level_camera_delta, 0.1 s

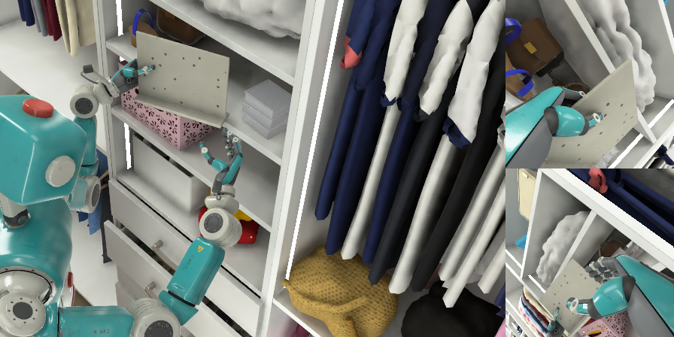R -5 761 889, -59 -41 69, 79 -16 59, 40, tips 10 6 82, 14 55 83, 3 56 83, -8 56 80, -19 58 72. L -141 759 1099, 82 -43 -38, -35 15 -93, 0, tips 11 -29 81, 15 -39 82, 4 -38 80, -9 -48 80, -18 -49 72. Camera 1057, 6 68 73, 100 -8 0

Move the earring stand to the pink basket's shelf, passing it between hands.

R500500500t500499501i500501500m500500500r500500500 L500499491500516499500t502481490i498510496m500508496l500500500
